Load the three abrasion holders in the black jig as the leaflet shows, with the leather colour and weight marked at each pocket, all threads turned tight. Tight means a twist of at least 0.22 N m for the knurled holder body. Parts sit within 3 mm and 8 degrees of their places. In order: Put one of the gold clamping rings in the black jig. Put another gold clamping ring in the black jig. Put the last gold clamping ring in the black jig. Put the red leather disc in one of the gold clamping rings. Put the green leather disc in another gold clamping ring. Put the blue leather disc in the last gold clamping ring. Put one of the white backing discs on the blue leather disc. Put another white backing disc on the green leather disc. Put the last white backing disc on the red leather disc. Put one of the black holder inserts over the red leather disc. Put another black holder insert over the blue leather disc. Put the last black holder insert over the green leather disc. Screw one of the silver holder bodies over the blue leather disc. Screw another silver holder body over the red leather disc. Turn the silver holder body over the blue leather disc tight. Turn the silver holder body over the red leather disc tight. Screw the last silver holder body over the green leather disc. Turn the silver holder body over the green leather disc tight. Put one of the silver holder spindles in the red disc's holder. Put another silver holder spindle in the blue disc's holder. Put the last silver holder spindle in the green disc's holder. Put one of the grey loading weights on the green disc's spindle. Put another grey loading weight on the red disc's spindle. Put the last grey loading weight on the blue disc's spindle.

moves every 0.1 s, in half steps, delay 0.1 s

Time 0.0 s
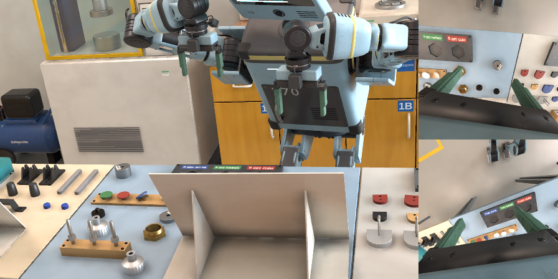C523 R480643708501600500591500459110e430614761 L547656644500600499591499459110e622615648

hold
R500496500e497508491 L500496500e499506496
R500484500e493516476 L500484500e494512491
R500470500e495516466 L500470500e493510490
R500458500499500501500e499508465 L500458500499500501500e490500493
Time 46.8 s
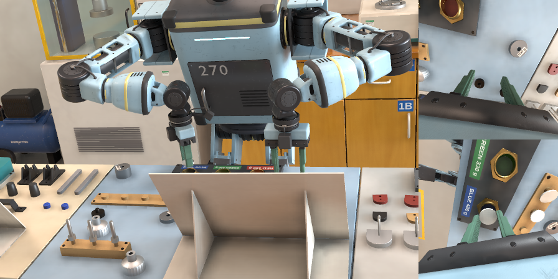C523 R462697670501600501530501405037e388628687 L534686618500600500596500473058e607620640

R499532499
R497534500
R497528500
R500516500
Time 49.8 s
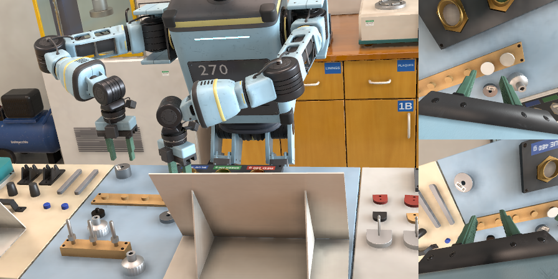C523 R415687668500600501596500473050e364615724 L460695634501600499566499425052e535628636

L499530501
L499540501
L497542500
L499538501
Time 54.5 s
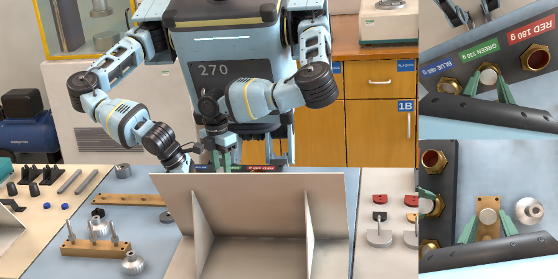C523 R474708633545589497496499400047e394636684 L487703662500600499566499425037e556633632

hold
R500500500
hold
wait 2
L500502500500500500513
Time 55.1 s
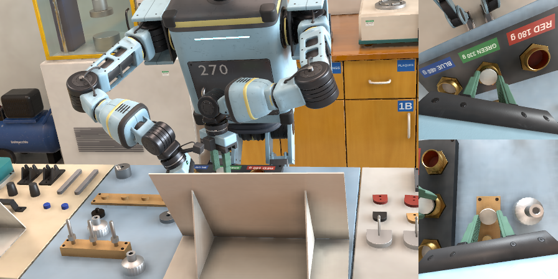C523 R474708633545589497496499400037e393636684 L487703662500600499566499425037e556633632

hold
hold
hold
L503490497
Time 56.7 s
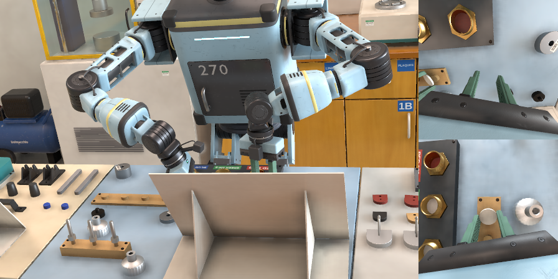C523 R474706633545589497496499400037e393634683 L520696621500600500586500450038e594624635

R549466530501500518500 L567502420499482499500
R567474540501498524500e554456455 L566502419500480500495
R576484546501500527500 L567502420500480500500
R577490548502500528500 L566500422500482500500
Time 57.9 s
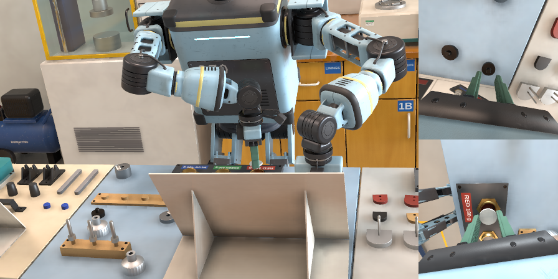C523 R513697657500600501496501400037e439621664 L548696587500600500597500475030e603623639

hold
hold
hold
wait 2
R500516500 L500514500
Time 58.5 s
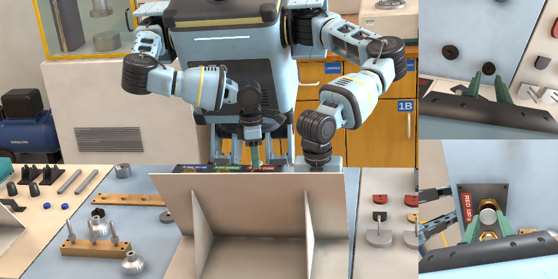C523 R513698657500600501496501400037e439621664 L548696587500600500597500475030e603623639

R501532499 L503526500
R501534499 L503536500
R499526499 L501538499
L501536499
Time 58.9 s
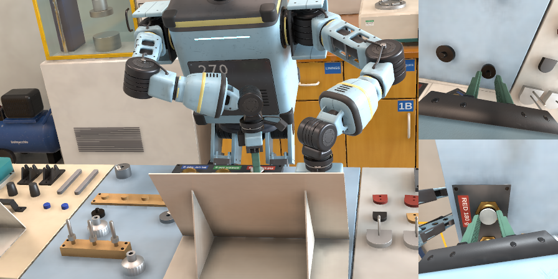C523 R513704656500600501496501400037e440625664 L548704587500600500597500475030e601627639

R500504500 L501526499
L500514500
hold
L500500500
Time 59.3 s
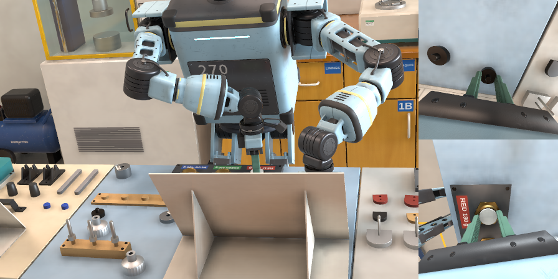C523 R513704656500600500496500400037e440625664 L549707587500600500597500475030e601628639

L500500500500500500470
hold
hold
hold
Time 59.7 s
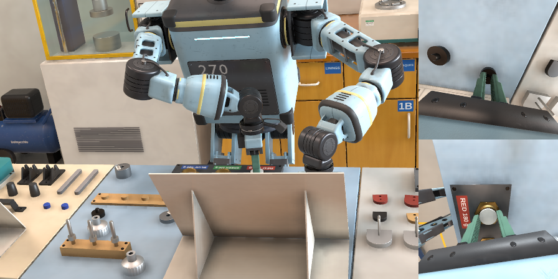C523 R513704656500600500496500400037e440625664 L549707587500600500597500475012e601628639

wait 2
R500502500503500500513
hold
R500504500500500500500
R500502500
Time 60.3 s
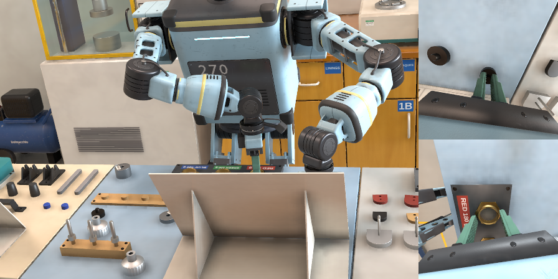C523 R513705656500600501496501400050e440625664 L549707587500600500597500475012e601628639

R497490500 L499490504
R492472497500498500500 L494472511
R469464494500492500500 L484460530
R438468488500486500497 L468462559e520474506
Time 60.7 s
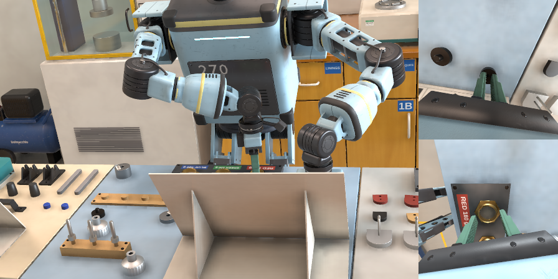C523 R511701656500600501498501400050e436622664 L548703589500600500597500475012e603626639

R415478482500480500500e422470509 L455470580
R404488479500478500500 L451480590
R401496476500478500497 L449486594
R403502478501476501500 L451492596
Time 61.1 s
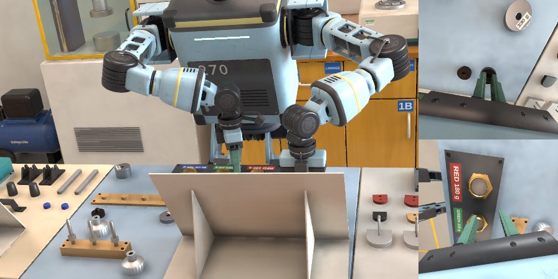C523 R492697652500600501513500401044e418617668 L538698607501600499597499475012e605623640

R400500478501476501500 L448490596
R400500478500476500500 L448490596
R398502479500476500496 L448490596
R400502478500478500500e434486539 L448490596
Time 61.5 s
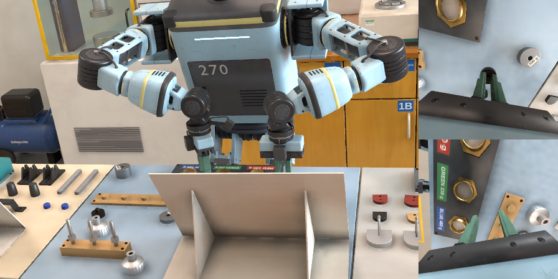C523 R470697647500600501531501405040e401616676 L527696628501600499597499475012e601624638

R398500476500478500500 L449492594
R400500478500476500500 L451492593e444506480
R400502478500476500496 L457492582e442504481
R400502478500476500500 L467492563
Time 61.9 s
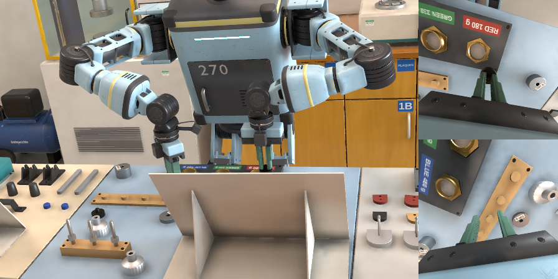C523 R448697643501600501547500412036e388614685 L516694648500600499597499475012e589625634

R400502478499476501500 L480496539
R401500476499476501500 L490498515
R401500476500476500497
R401500476500476500500
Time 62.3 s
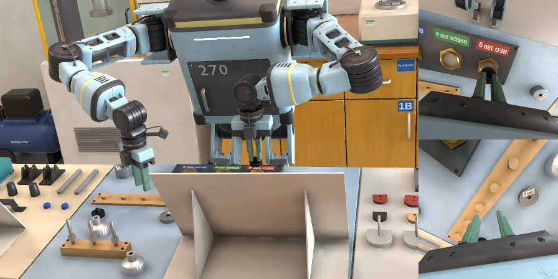C523 R426697638500600500562500422033e379614694 L512693655500600499597499475012e585626633

R400502478500476500500e480498525
R404502479500478500500
R415500482500480500497
R437502487501484501500
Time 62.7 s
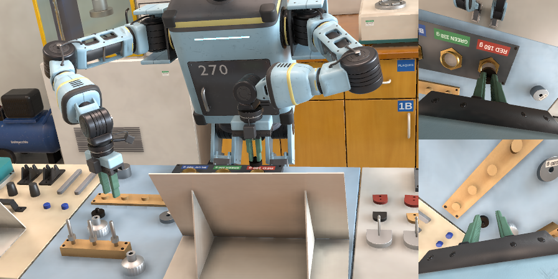C523 R404698633501600500575500433030e375615700 L512693655500600499597500475012e585626633

R459500490499490501500
hold
R497500500
R500500500
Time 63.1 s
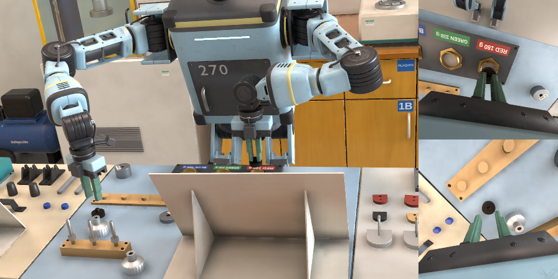C523 R397698632500600500579500438030e375615701 L512693655500600499597499475012e585626633

hold
hold
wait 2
R501512499 L500514500
R501528499 L501530499500498500500
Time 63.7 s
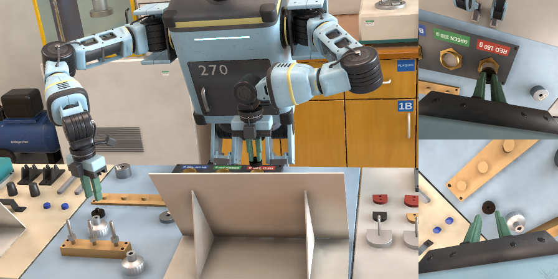C523 R397699631500600500579500438030e375616700 L513694655500600499597499475012e585627633

R501538499 L500534500
R500538500 L500530500
R500534500 L501526501
R500528500 L500522500
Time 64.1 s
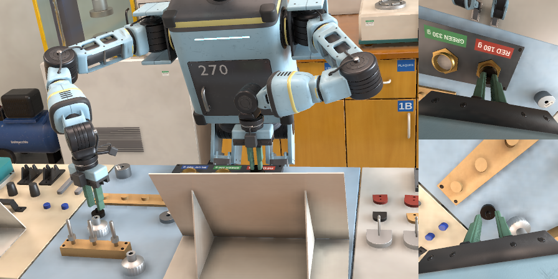C523 R397707631500600500579500438030e376620699 L513701655500600499597499475012e585631633

R500516500 L500514497
hold
hold
R500500500501500501470
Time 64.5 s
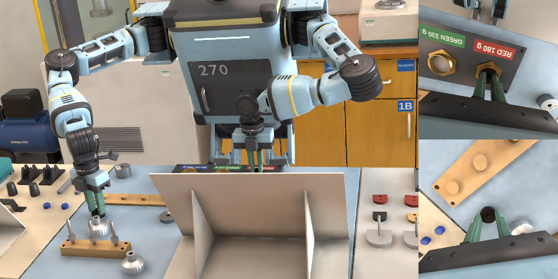C523 R397709631500600500579500438030e376621698 L513703655500600499597500475012e585632634

hold
hold
hold
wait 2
R507480504 L500502500500500500513
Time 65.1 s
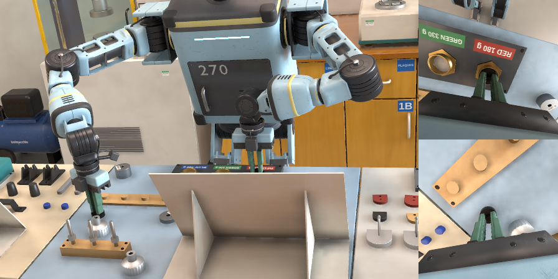C523 R397709631500600501579501438012e377621698 L513703655500600499597500476012e585632634

R518462510 L501500499
R542458526 L501484496
R566466542e491472511 L503468486
R581474549e497474503 L508466459
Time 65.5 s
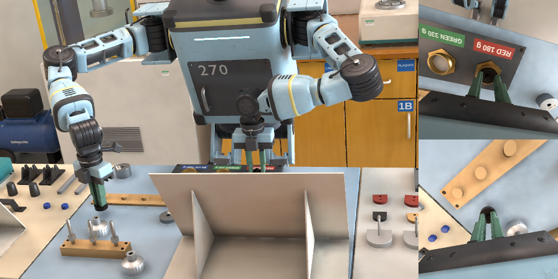C523 R404702635499600500579501438012e375616700 L513701654500600499597500476025e586630633

R588482553 L514474431
R590488555 L518486415
R590490555 L518492410500500500503
R590490555 L518498407e516482504
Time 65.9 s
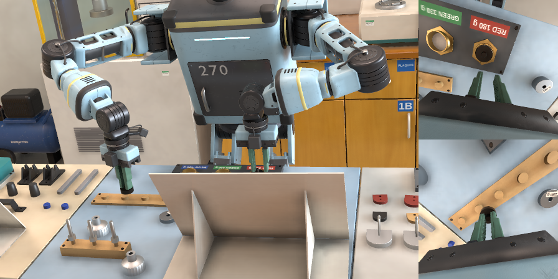C523 R423698647499600500579501438012e376613699 L516696639500600500597500476025e592626634

R590490555 L518500404
R591490556 L521502404
R591492556 L521506407
R588490553e544496454 L520502405497502500500
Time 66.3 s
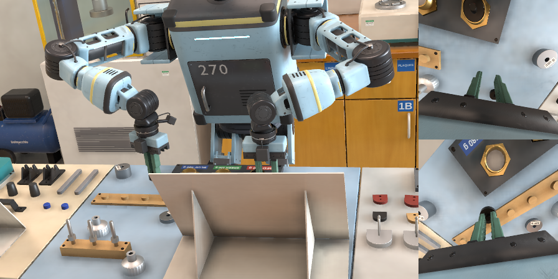C523 R443696659500600501579501438012e381613692 L520696618501600500597500476028e593624635

R584492552501500501500 L517502411
R569492542 L514502431
R549494530 L510502453
R524496516 L506500475
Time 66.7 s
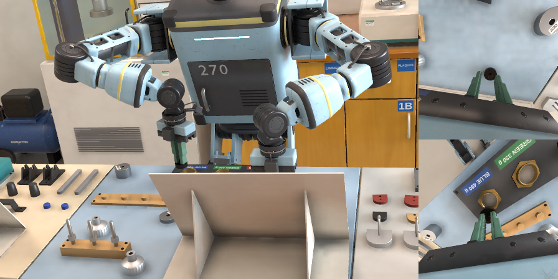C523 R460694669499600501579502438012e390613683 L523696601500600500597500475028e591624634

R508498506
hold
hold
hold
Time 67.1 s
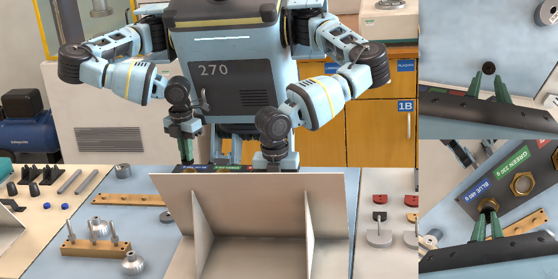C523 R462694670499600501579502438012e391613683 L524696599501600499597499475028e590624634

hold
hold
R499516499 L500512500
R499532499 L501526501
R499536499 L503538500
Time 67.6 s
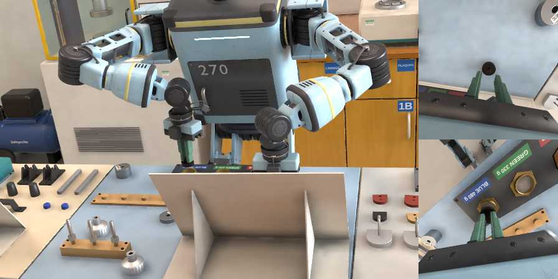C523 R462698670499600501579502438012e391615682 L524699599501600500597499475028e590626634

R499532499 L501540499
R500528500 L501536501
R500522503 L500526500
R500512500499500499500 L501514499
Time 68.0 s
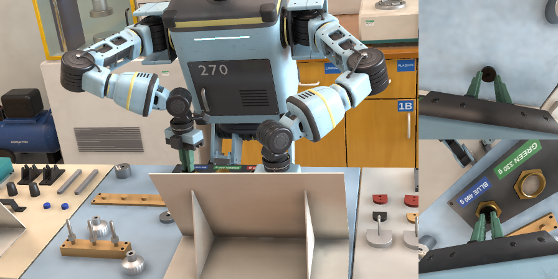C523 R462704670499600501579502438012e392620682 L524707599501600499597499475028e589629634

L500504500
hold
L500500500500500500472
hold
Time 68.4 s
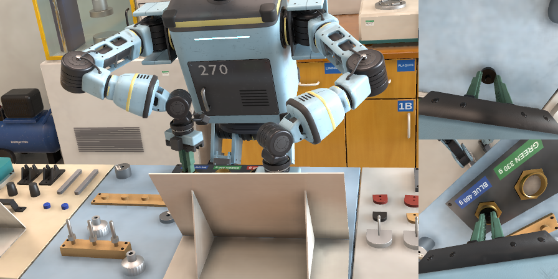C523 R462704670500600501579501438012e392620682 L524707599501600499597499475026e589630634

hold
hold
hold
hold
R499502501500500500513 L497482506
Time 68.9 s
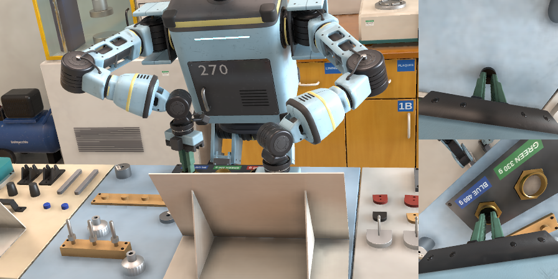C523 R462704670500600501579501438012e392620682 L524707599501600499597499475012e589630634

R497500500500500500514 L490464515
R494484494 L474458539
R487466487500500500505 L460464565e494478494
R468462467 L452474580
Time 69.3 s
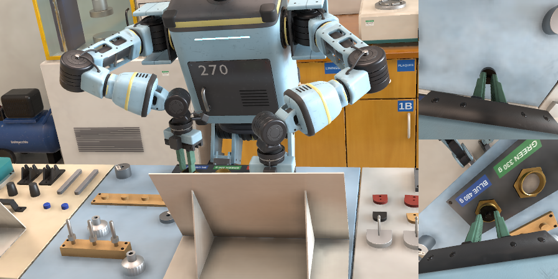C523 R461701669500600501579501438031e390617683 L519699607500600499597499475012e589626634

R445470447500500500507e470468527 L449482586
R433480434e470474529 L448488587
R430490428500500500506e473486527 L447490588
R427496426e479494521 L447492588
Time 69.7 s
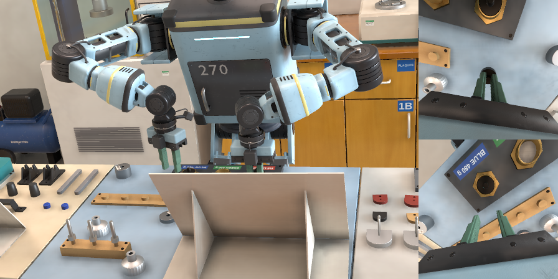C523 R447696655500600501579501438044e384612689 L508696627501600499597499475012e583625632

R426496427500500500507 L447490588
R427494426 L447488588
R427498426500500500506 L447490588
R427498426 L448492587
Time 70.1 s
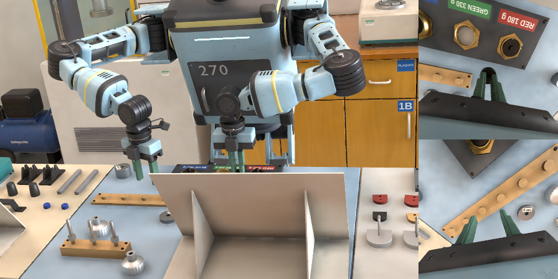C523 R431695639500600501579501438057e381613692 L496694646501600498597499475012e570627630

R427498426500500500507 L450492583
R427498426 L460492567
R427496426497500500506e516504485 L473494546
R427496426 L487496524
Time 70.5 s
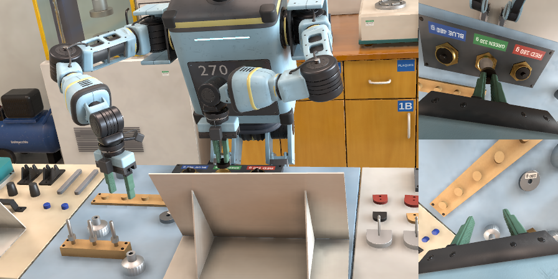C523 R414695623501600501579500438070e384615689 L487693661501600498597499475012e557628631

R432498430500500500503 L497498508
R446500444
R461498460
R480500480
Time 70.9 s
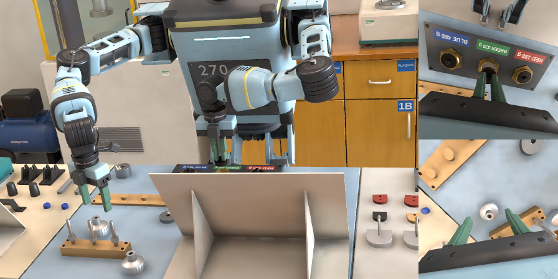C523 R402694610501600501579500438073e390618683 L487693662500600499597499475012e557628631

R494500494
hold
hold
hold
hold
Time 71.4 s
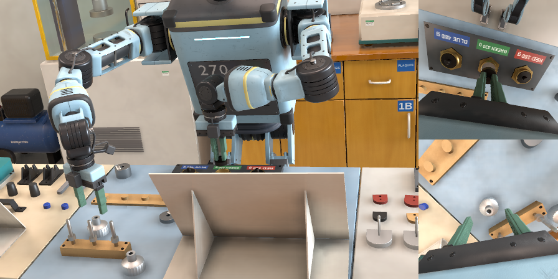C523 R401694610500600501579500438073e390618683 L487693662500600499597499475012e557628631

hold
R500522497 L500516500
R500544497 L500532500500498500500
R501560499 L500536500
R500562497 L500530500
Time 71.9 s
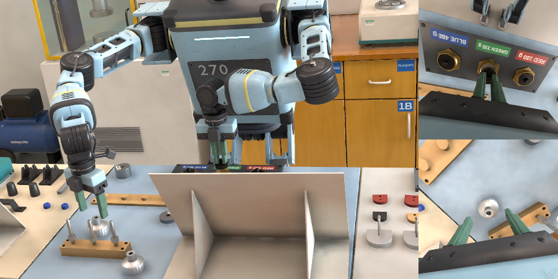C523 R401700609500600501579500438073e392623682 L487697662500600499597499476012e557631632

R499556499 L500528500
R500540500 L500522500
R500520500 L500512500
hold
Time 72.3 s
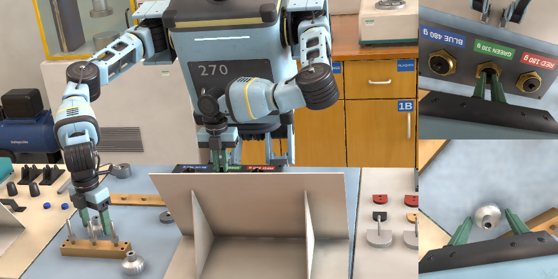C523 R401711609500600501579500438073e395628681 L487703662500600499597499476012e556634632

hold
R500502500499500501472
hold
R500500500500500500500
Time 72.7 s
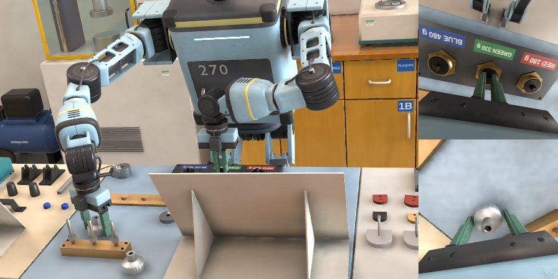C523 R401711609500600500579500438056e395628681 L487703662500600499597499476012e556634632

hold
hold
hold
L500502500500500500513
hold
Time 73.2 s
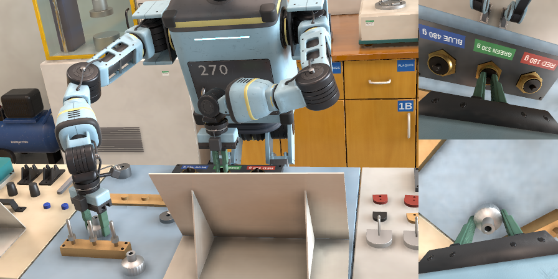C523 R401711609500600500579500438056e395628681 L487703662500600499597499476012e556634632

hold
hold
R503488503 L499490496
R507470507 L497472489
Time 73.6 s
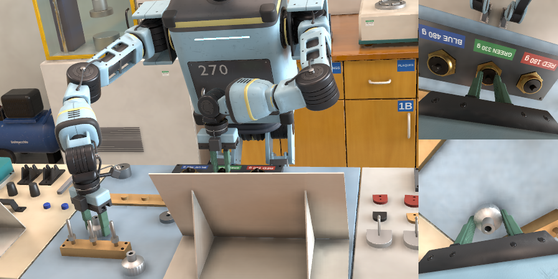C523 R401711609500600500579500438056e394628681 L487702662500600499597499476025e556634632

R522460523 L490462467500500500511
R546464547 L480464436
R560472564500498500500e460460531 L471474413500500500520
R567482572e467466526 L470484403
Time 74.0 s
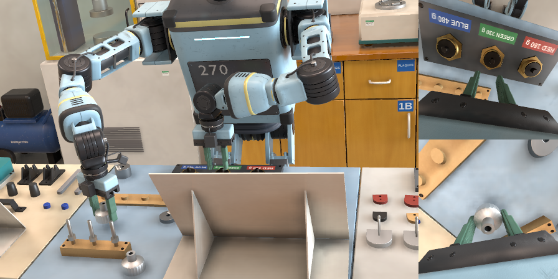C523 R410703618500600500579500439056e387620687 L483695649501600499597499476047e557628631

R571488573501498499500e476476521 L469490399500500500510
R574492576 L467494398
R573490574500498500500 L466492396499502501511
R574492576 L467494398
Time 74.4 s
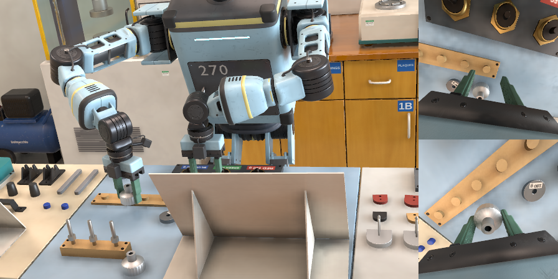C523 R426701634500600500580500440056e382616691 L476693627501600500597499475068e552627631

R574494576503498500500 L471496411499500501504
R574494576 L478498432
R573492574500498500500e511490489 L488498459
R574490573500498500500e517490483 L495498483
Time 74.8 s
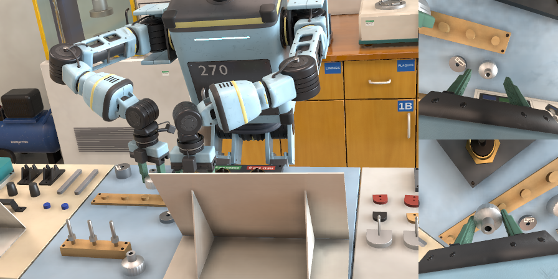C523 R442699651500600500581500441056e383614690 L471692612500600500597500475072e544627633

R574492573501498499500e523496478
R573494574501498499500
R564494566500498500500
R548494549500498500500
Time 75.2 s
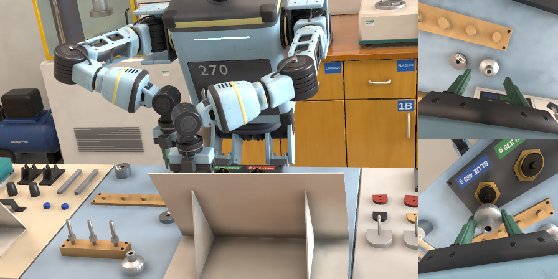C523 R458698666500600500582500442056e389614684 L471692612500600499597500475072e544626633

R529496530
R513498513
hold
hold
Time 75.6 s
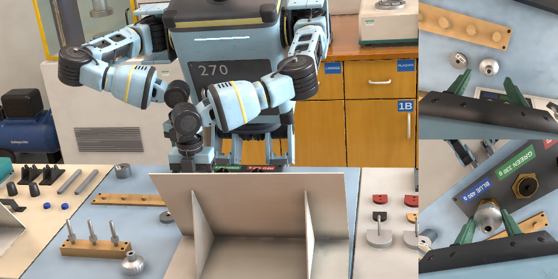C523 R462697670500600500582500442056e391615683 L471692612500600499597500475072e544626633

hold
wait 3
R499514499 L500522500
R499526499 L501544499
R500528500 L503560500
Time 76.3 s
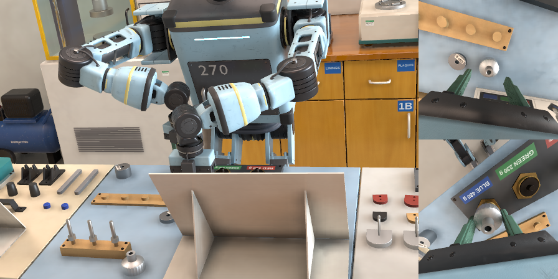C523 R462700670500600501582500443056e391617683 L471697612500600499597500475072e544629633

R501522499499500501500 L501564499
R500520500 L500556500
R500516500 L500540500
L501520501499500499500
